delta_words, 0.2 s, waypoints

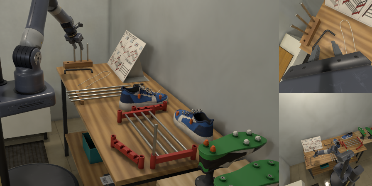R -385 567 2052, 21 84 50, 92 0 -39, 42. Base. Camera 765, 2 39 92, 100 -5 0

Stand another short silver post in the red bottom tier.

R left 1 down 1 away 1 B507550500
